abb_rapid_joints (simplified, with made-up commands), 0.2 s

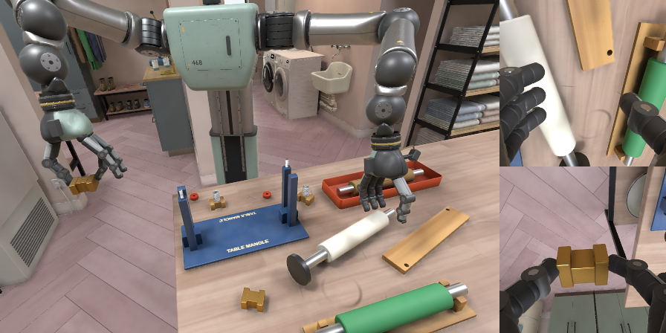R joints 119 33 -122 93 -63 16 38, 629 -198 244, 20 8 -98, -37 93 0, 40, tips 0 -30 144, 23 78 145, 0 28 146, -23 78 145. L joints 95 72 -107 97 -65 -13 -44, 564 491 121, 30 12 -95, 87 36 33, 67, tips 0 43 144, 23 -42 147, 0 -42 146, -23 -42 146. Torso joints 856. Base. Camera 1071 243 544, -85 -12 -52, -11 99 -5
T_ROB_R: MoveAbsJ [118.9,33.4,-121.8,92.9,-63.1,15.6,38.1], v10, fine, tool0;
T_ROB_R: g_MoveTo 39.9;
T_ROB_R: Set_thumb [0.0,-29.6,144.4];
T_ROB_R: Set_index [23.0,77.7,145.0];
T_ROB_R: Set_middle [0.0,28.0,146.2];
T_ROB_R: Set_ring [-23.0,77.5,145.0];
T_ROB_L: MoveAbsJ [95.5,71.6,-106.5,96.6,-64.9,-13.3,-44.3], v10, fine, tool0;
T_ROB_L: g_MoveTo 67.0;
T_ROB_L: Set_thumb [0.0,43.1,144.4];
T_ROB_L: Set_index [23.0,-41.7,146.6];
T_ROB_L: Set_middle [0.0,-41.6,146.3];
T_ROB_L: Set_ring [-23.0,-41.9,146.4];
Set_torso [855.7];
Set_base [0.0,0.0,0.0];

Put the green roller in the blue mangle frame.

T_ROB_R: MoveAbsJ [119.0,33.5,-121.7,93.1,-63.1,15.6,38.2], v10, fine, tool0;
T_ROB_R: g_MoveTo 25.4;
T_ROB_R: Set_thumb [0.0,-0.3,132.8];
T_ROB_R: Set_index [23.0,77.3,145.2];
T_ROB_R: Set_middle [0.0,-15.9,124.2];
T_ROB_R: Set_ring [-23.0,77.9,144.8];
T_ROB_L: MoveAbsJ [93.7,65.3,-105.4,91.5,-61.6,-16.2,-43.6], v300, fine, tool0;
T_ROB_L: g_MoveTo 67.4;
T_ROB_L: Set_thumb [0.0,43.5,144.4];
T_ROB_L: Set_index [23.0,-41.6,146.6];
T_ROB_L: Set_ring [-23.0,-41.7,146.4];
Set_base [0.0,-0.1,0.0];
